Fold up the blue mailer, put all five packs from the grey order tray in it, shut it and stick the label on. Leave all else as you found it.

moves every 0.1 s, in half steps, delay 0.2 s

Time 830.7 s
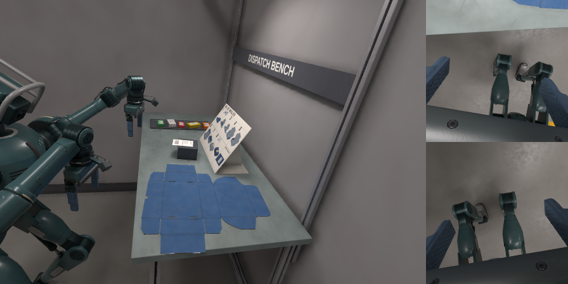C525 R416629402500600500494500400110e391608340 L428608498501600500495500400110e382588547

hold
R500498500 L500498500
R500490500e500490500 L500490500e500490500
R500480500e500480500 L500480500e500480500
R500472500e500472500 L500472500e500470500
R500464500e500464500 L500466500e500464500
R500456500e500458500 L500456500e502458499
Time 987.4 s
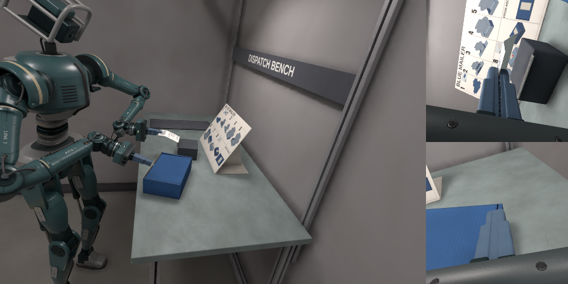C525 R462619451592538507510494401000e375604381 L448624530600505501495600501000e406596601

R534506522491472527500 L530500394500508510500e541530421
R533508520492472529500 L537500397500508510500e544520419
R530506520492472529500 L540498397500508510500e538514418
R530506520491472527500 L540498397500508510500e534510419
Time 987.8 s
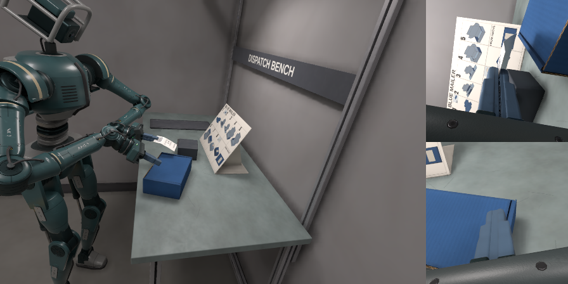C525 R468620455582554520529491405000e385596380 L453624510599511497489599501000e413604585

R530506520491474527500 L541498399499508508500e528504418
R530508520491474527500 L539498403499508508500e525500421
R530504520491472527500 L531498416500506507500
R529504518492472529500 L525500433500506507500
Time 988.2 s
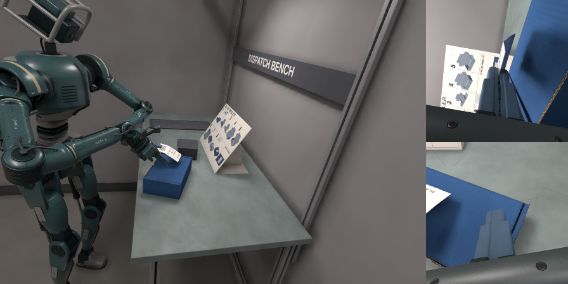C525 R476622460562572531551493414000e394588383 L463623486598518491482598502000e420606567

R529504518492474529500 L515500464
R529504518491474527500
R527502519491472527500
R528502517491472527500
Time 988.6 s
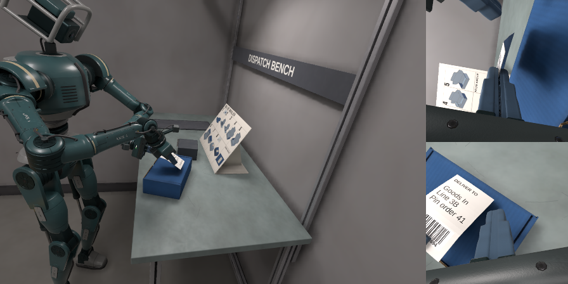C525 R483622464539585536568500426000e405582391 L465623479597521489479598502000e421606559

R529500515489474526500
R525502516491476524500 L500504500
R509516521495484516500 L497520500
R492530526 L496538501
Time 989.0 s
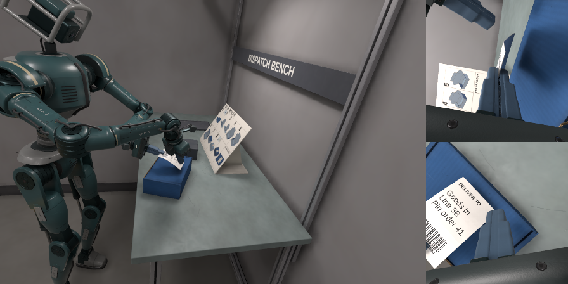C525 R488623468515592536580510440000e416577406 L465624479597521489479598502000e421606559

R482544526 L491544502
R481548525 L488542501
R483550523 L490536500
R485546519e494518502 L490528500e495506496
